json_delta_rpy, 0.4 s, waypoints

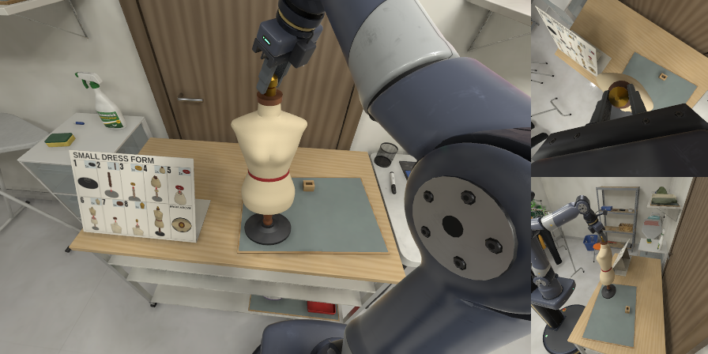R 479 191 1350, 27 33 -90, 77 -64 0, 31. Base. Head 5 46. Camera 20 161 1555, 69 6 -72, 9 -100 0

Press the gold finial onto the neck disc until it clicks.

{"arm": {"position": {"x": 0.0, "y": -0.1, "z": -4.3}, "rotation": {"roll": 0.0, "pitch": 0.2, "yaw": 0.0}, "grip": 0.00}, "head": {"pan": -0.1, "tilt": 0.0}}
